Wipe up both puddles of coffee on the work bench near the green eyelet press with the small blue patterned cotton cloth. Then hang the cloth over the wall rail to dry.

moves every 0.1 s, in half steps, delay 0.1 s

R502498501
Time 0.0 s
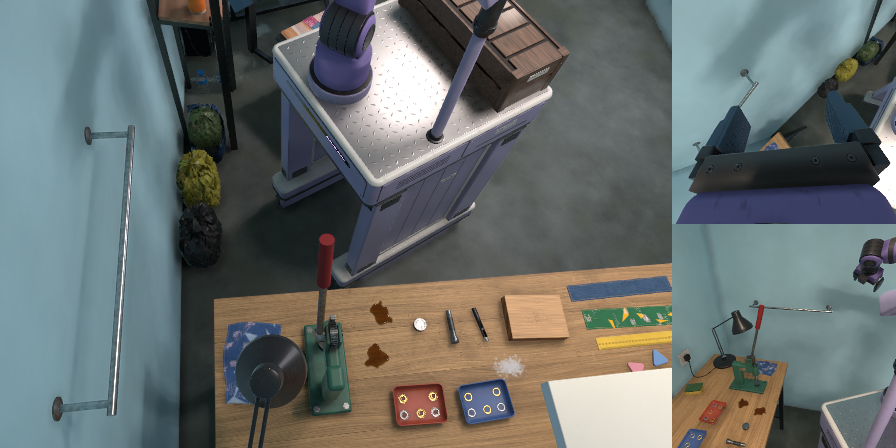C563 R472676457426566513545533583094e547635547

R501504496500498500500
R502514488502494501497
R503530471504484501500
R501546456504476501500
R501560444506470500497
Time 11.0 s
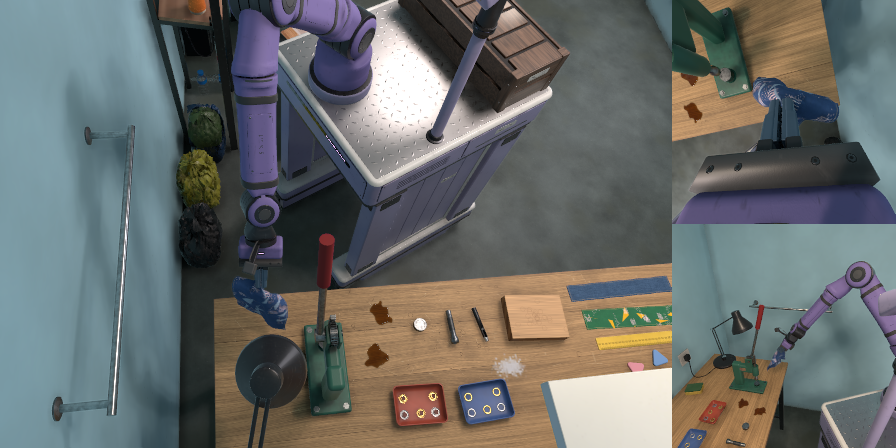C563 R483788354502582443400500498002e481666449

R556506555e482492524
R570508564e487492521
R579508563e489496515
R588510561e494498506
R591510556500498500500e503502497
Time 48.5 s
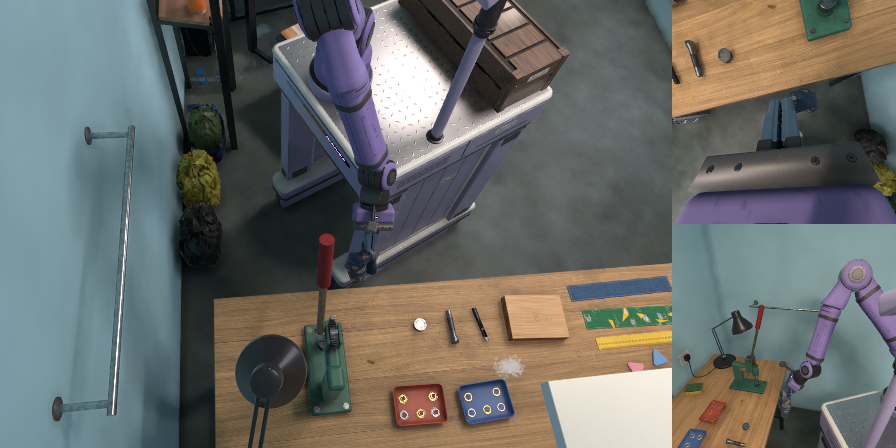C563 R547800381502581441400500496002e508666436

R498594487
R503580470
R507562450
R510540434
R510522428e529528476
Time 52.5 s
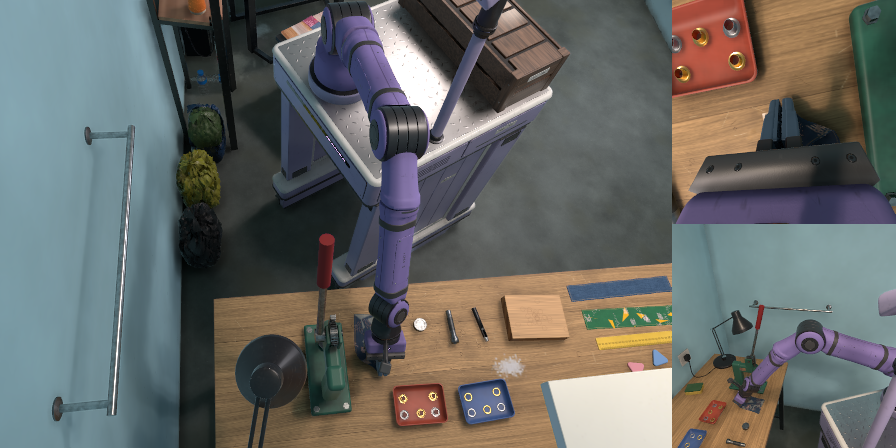C563 R558832311503582443400500495002e551711408

R461504484
R462504482
R478504485
R492504485
R515504486
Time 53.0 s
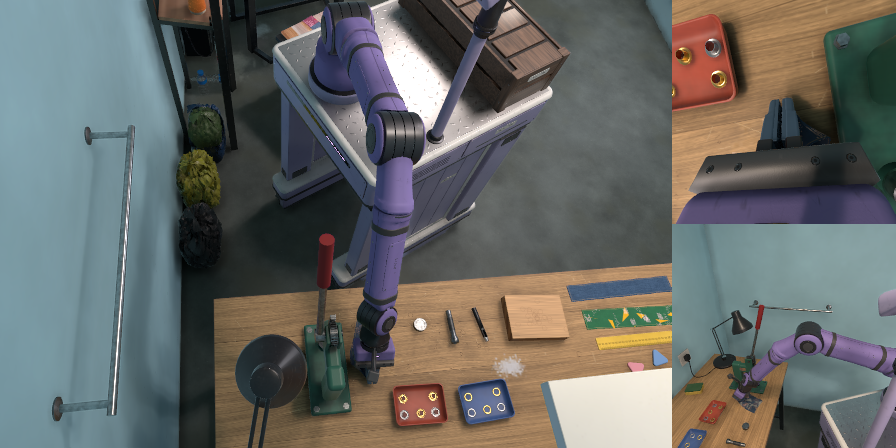C563 R551832307503582443400500495002e549714407

R531504489
R539504489
R535504490
R520504490
R502504486
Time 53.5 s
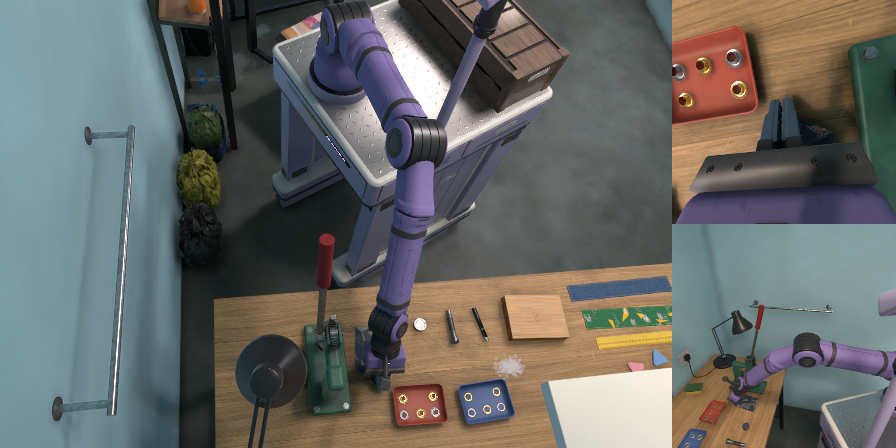C563 R558832302503582443400500495002e563721408

R486504483
R478502483e480516490
R482494484e485510493
R491482489e500502500
R500472487e510498503
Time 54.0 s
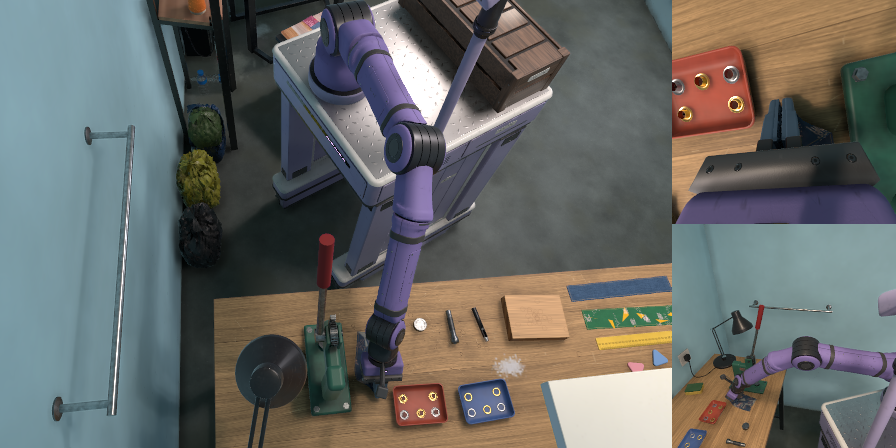C563 R555831298503582443400500495002e562724407

R502464486e511496504
R502456488e511490506
R501448490e510482507
R503444497e512472510
R503438503e510462514
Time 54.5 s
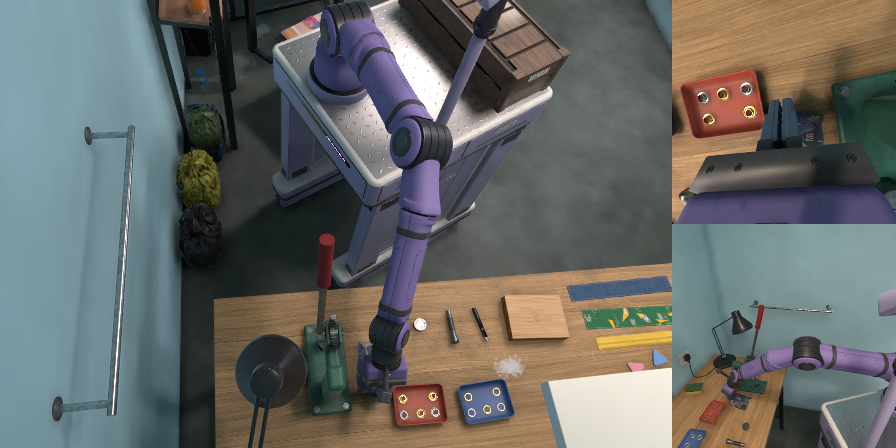C563 R555819294503582443400500495002e565719409

R505432510e512454516
R506428514e512446521
R509422526e514436528
R507420536e514428534
R510420549e512418542
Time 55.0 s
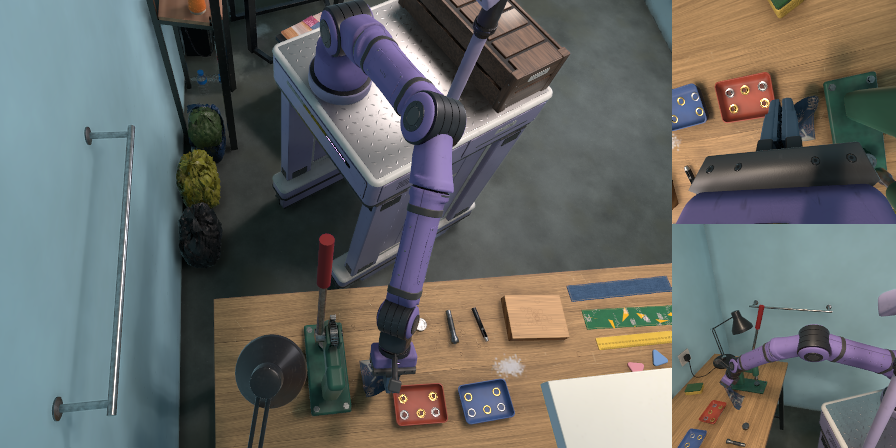C563 R557799299503582442400500495002e569703416

R507428563e506410548
R500448580498502499500e491406549
R493466594496502501500e468404549
R489482595494502500500e439412539
R487492588496504499500e409424528
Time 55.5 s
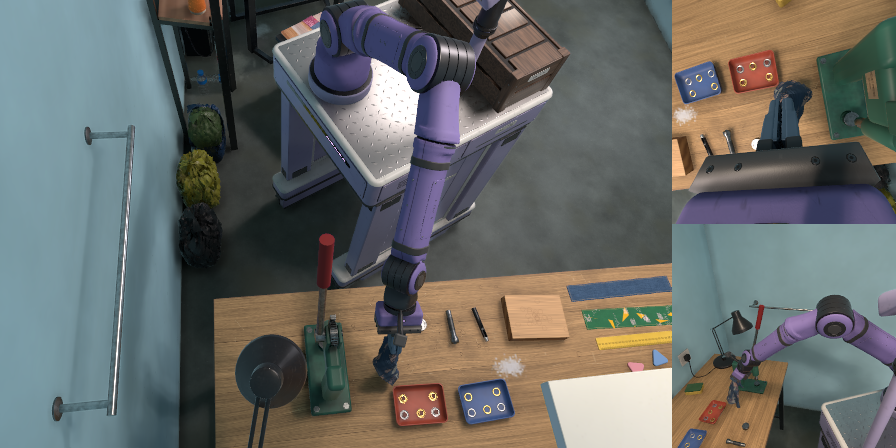C563 R557787321502580440400500496002e562677429

R486498584498504499500e387438519
R487494586496502501500e383448519
R486494590496502501500e394458523
R489494595494504500500e406466525
R487494601494504500500
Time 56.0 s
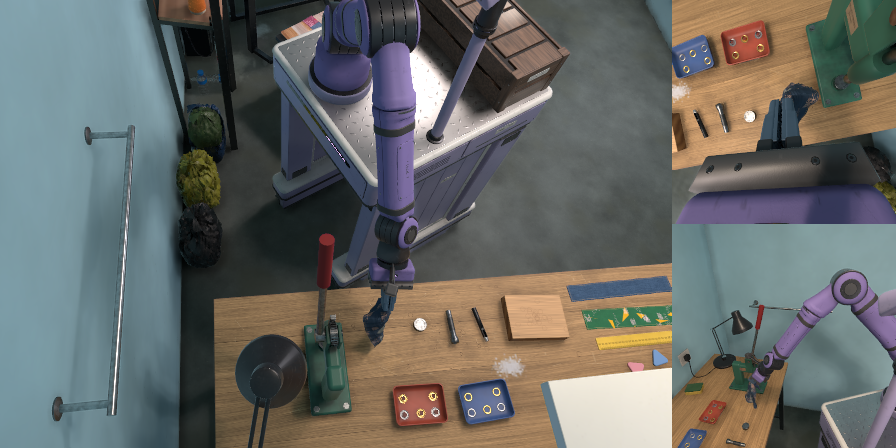C563 R554786342500578437400499499002e538665434

R486494603494504498500
R485494600494504498500
R485496594
R487496586496502501500
R494498559
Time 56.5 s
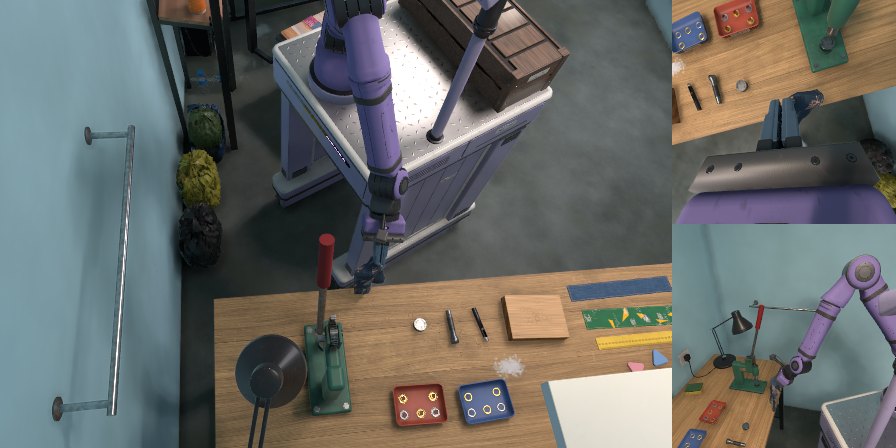C563 R550785372498574432400500502002e520656445

R497498535498502499500
R497498516
hold
hold
hold
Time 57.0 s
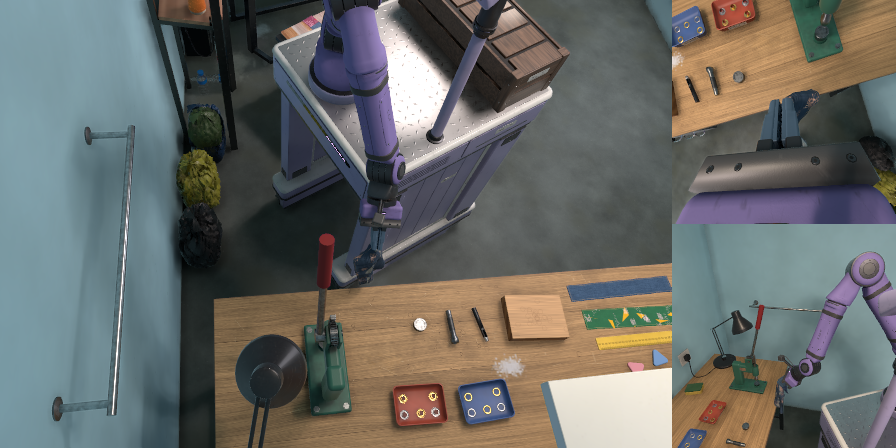C563 R549785376498573432400500503002e519655446

hold
hold
hold
hold
hold
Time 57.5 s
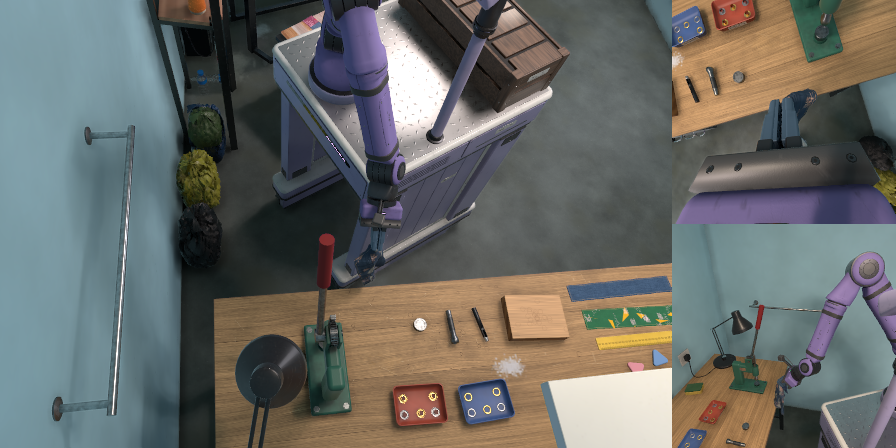C563 R549785376498573432400500503002e519655446

hold
hold
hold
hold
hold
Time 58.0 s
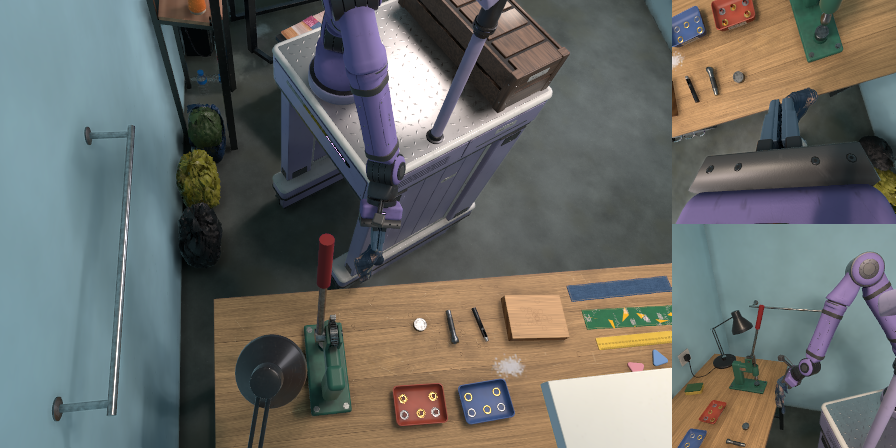C563 R549785376498573432400500503002e519655446

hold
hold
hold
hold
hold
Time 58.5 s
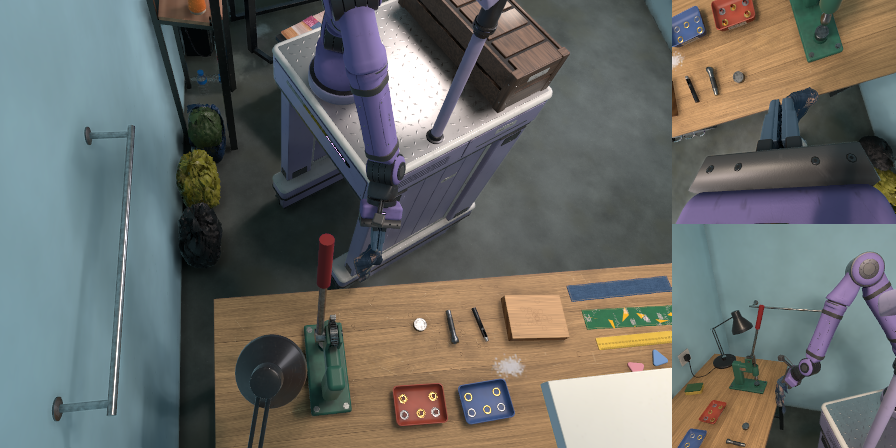C563 R549785376498573432400500503002e519655446

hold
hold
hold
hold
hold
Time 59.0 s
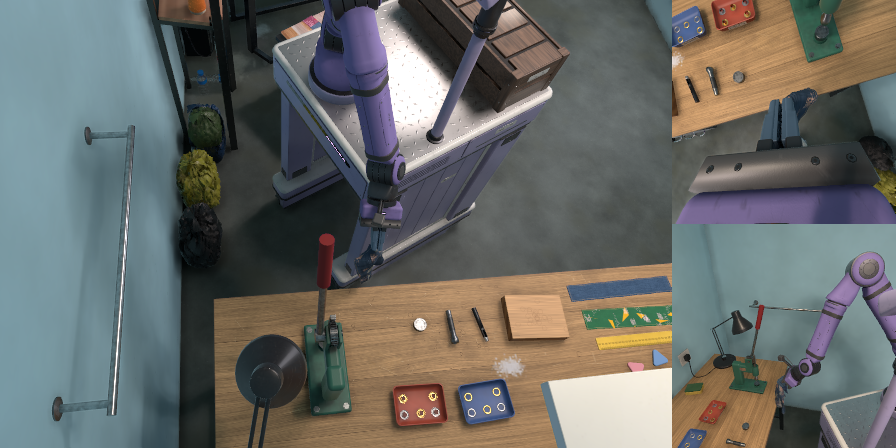C563 R549785376498573432400500503002e519655446

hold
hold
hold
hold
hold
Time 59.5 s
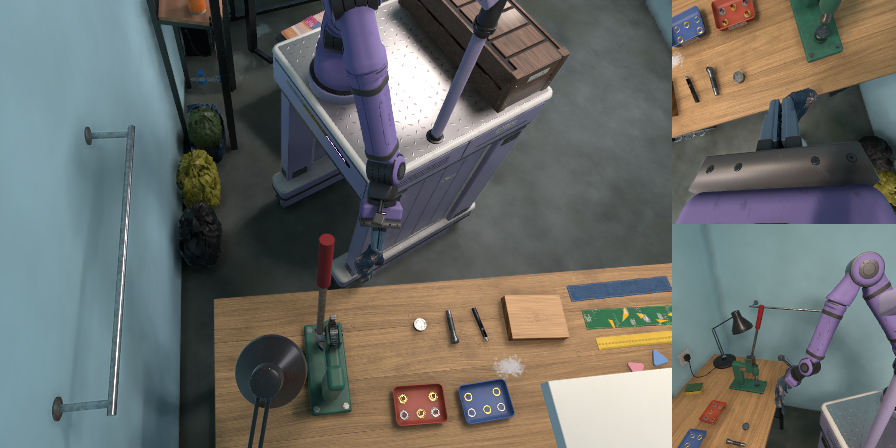C563 R549785376498573432400500503002e519655446

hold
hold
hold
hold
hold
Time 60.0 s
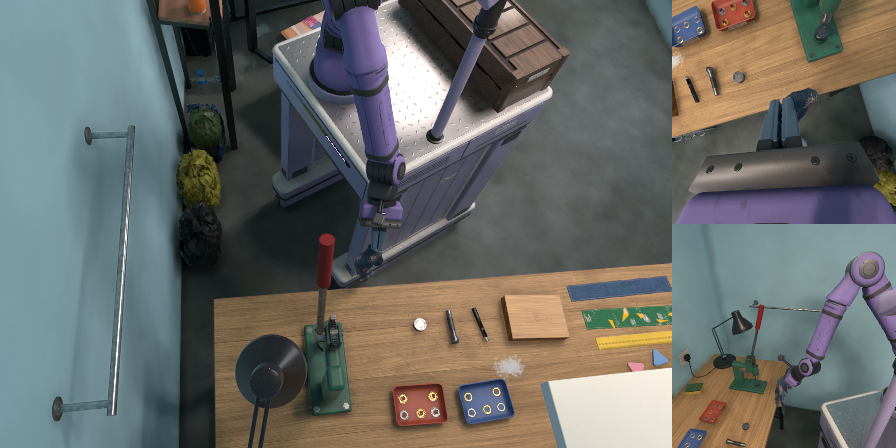C563 R549785376498573432400500503002e519655446

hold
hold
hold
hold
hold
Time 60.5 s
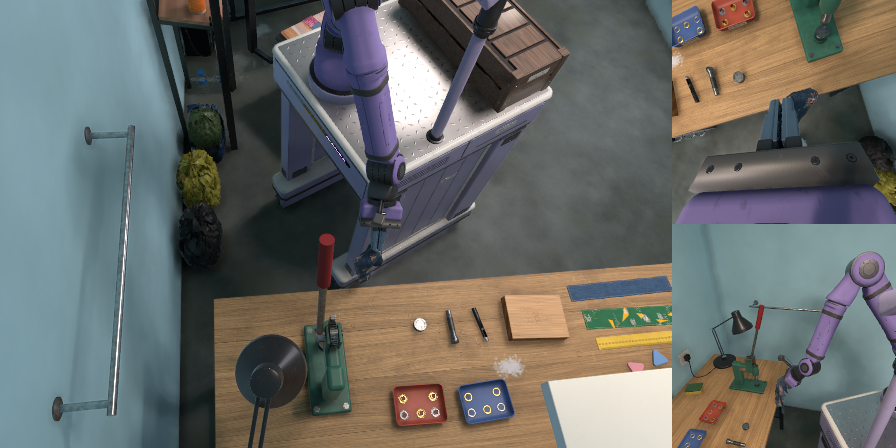C563 R549785376498573432400500503002e519655446

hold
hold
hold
R492490504500502500500
R481480509500506500500
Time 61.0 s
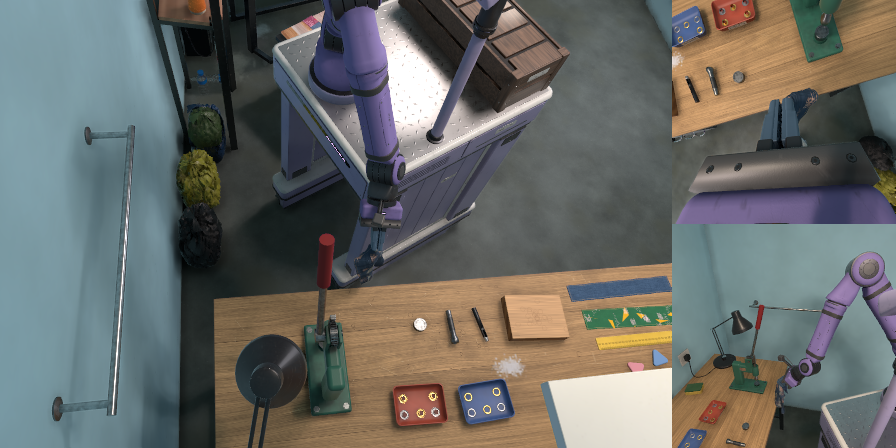C563 R548784376497573432400500504002e519654447

R460464515500512500500
R441450519500516500500
R428440521502518501500
R422436521502522501500
R421432519500522500500
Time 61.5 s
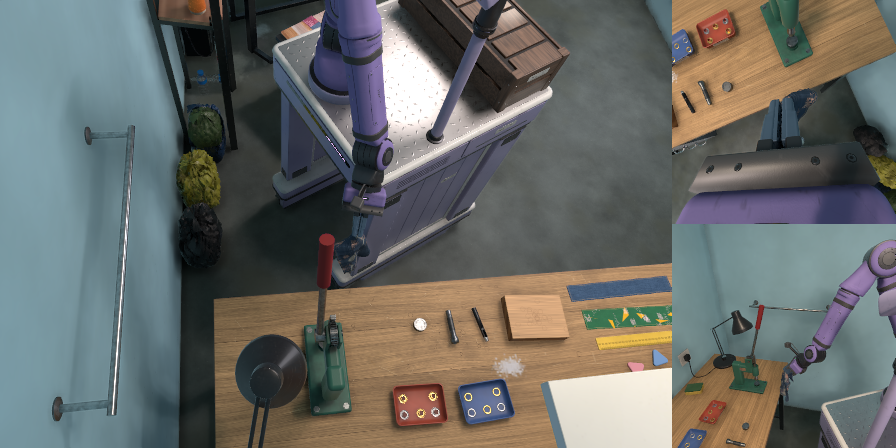C563 R534773380489574433401500517002e519646459

R419432516500522500500
R419430512502524501500
R420432508502524501500
R421430504500524500500
R419432504500524500500
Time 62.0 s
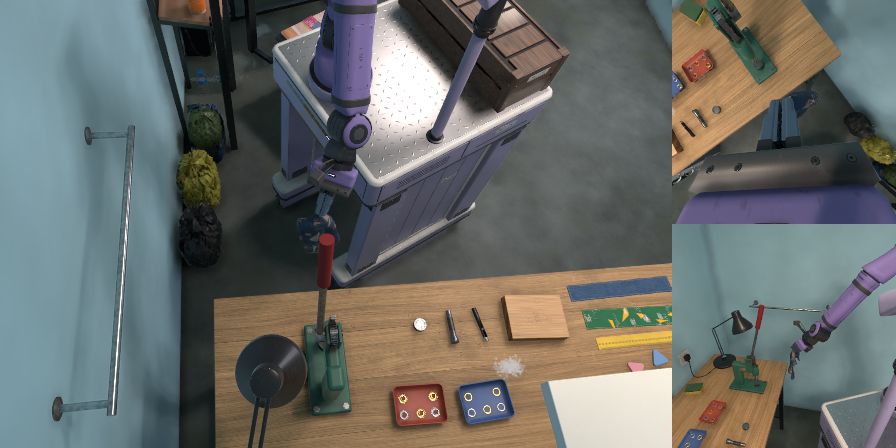C563 R509752384473574439408500540002e523636482

R420432500500524500500
R419432497500526500500
R420430496500526500500
R420432494501526503500
R421430490499524502500
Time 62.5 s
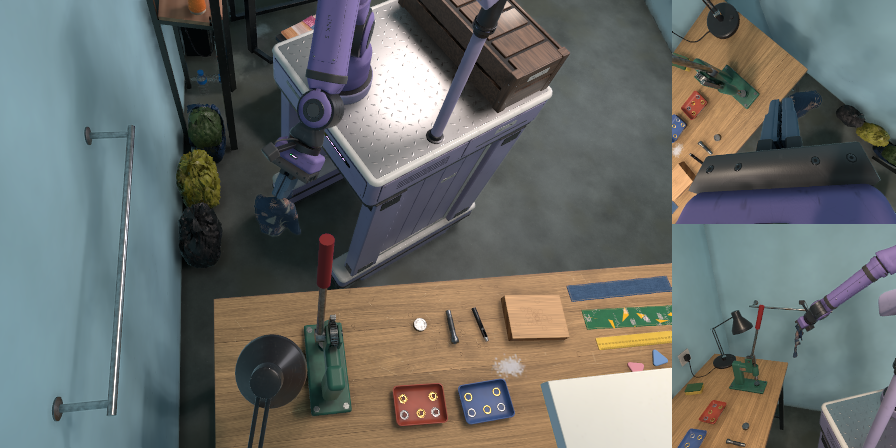C563 R486734383459574447421500561002e523633491

R420430489500524500500
R421432490500526500500
R423432490500526500500
R421430490500526500500
R423432490499524502500
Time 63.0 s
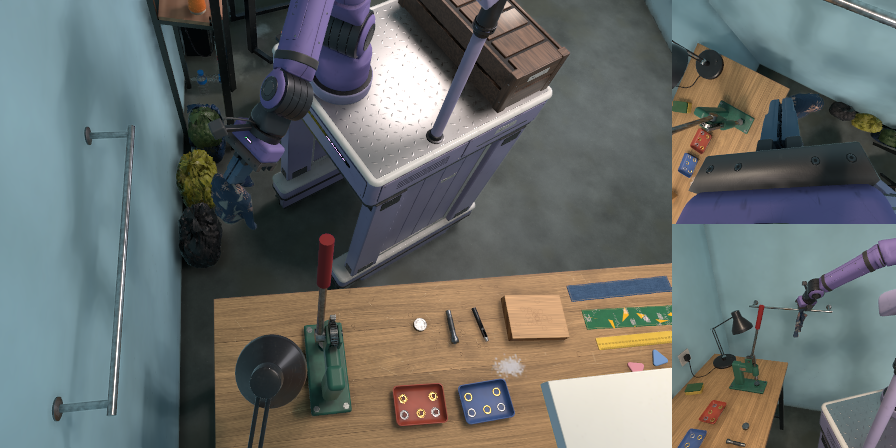C563 R464715379448575458437500578002e519634491

R421432492499524502500
R421432492500524500500
R423432490500524500500
R423430490499526502500
R431436493499524502500
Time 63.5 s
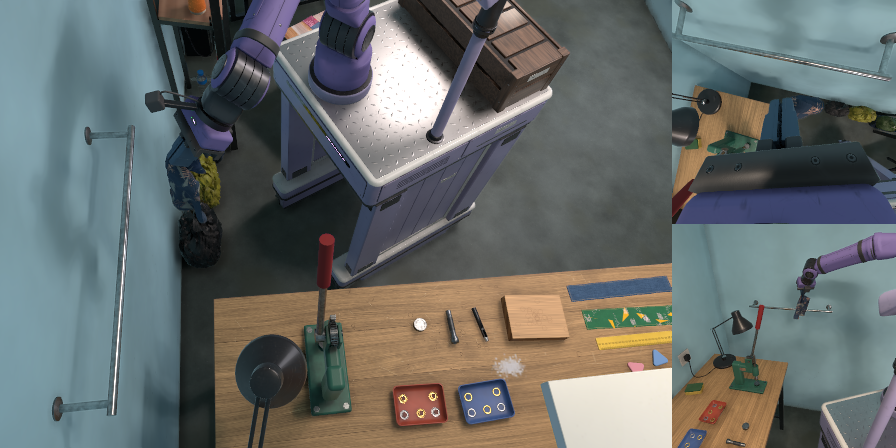C563 R444699377441575470455500589002e514635486

R437442495499522502500
R453458496500516500500
R474474496500508500500
R490486499
hold
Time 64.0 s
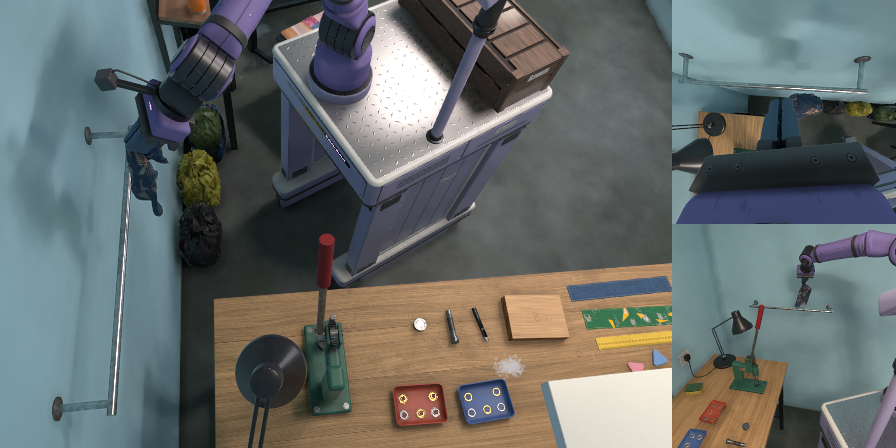C563 R430687375437575479469500595002e508639479

hold
hold
hold
hold
hold
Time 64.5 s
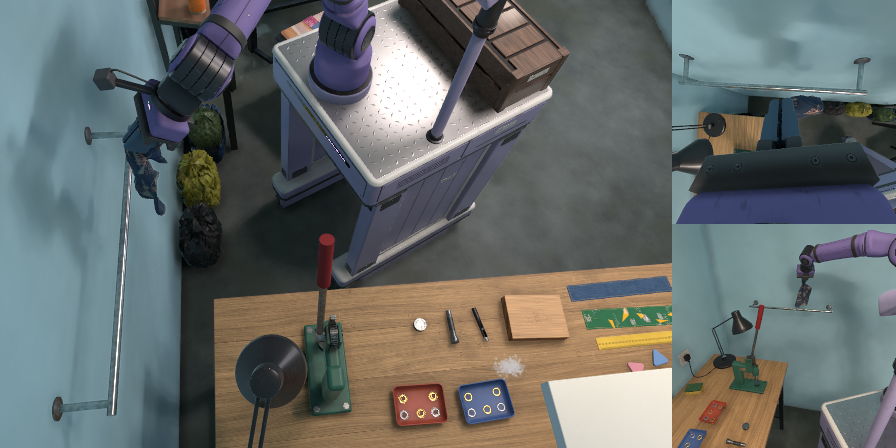C563 R430687375437575479468500595002e508639479

hold
hold
hold
hold
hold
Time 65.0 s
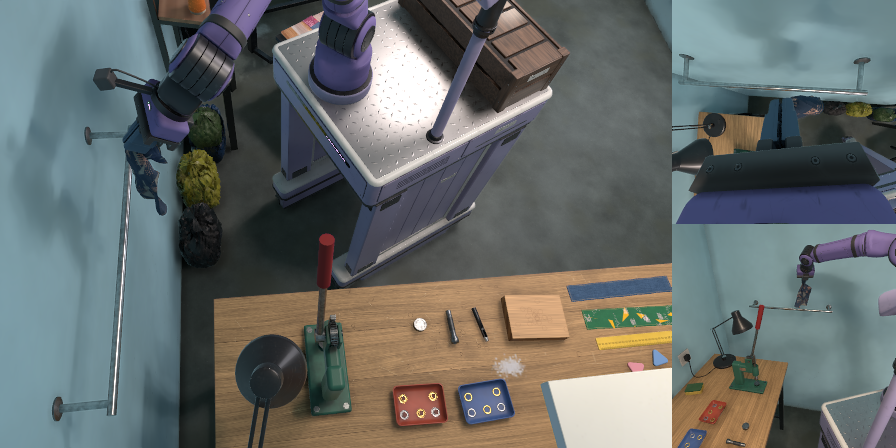C563 R430687375437574479468500595002e508639479

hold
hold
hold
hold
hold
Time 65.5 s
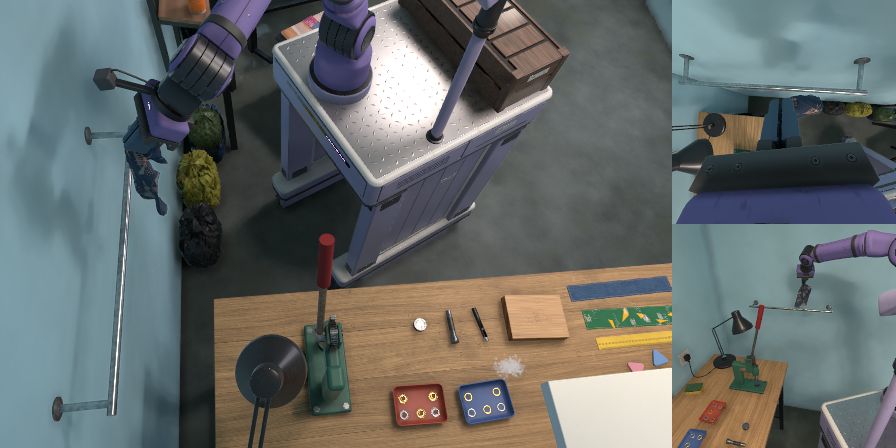C563 R430687375437574479468500595002e508639479

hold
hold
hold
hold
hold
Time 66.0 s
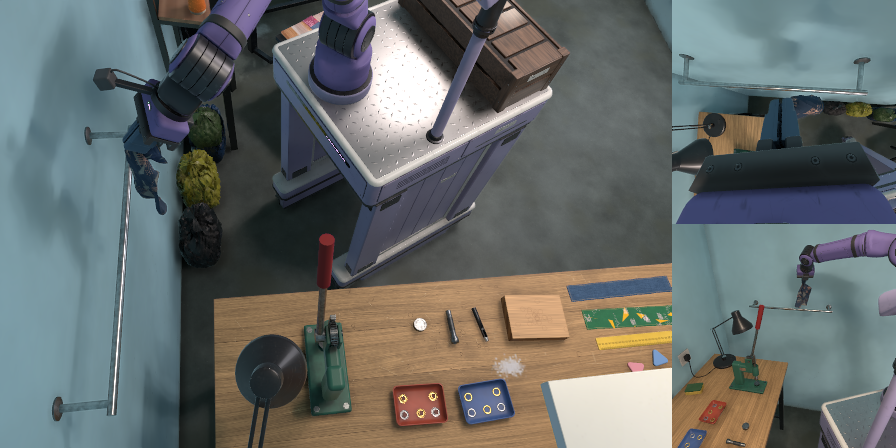C563 R430687375437574479468500595002e508639479

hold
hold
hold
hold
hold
